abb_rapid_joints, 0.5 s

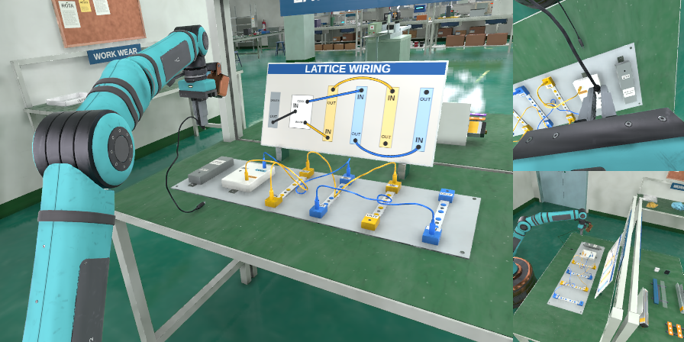R joints -11 28 54 0 98 28, 905 159 231, -1 0 -100, 30 95 0, 10. Camera -28 -393 503, 85 36 -39, 35 -93 -9
MoveAbsJ [-10.7,28.1,53.9,0.0,98.1,28.1], vmax, fine, tool0;
g_MoveTo 10.1;

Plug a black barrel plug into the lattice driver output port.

MoveAbsJ [-9.4,40.0,42.0,14.2,110.8,47.9], vmax, fine, tool0;
g_MoveTo 0.0;
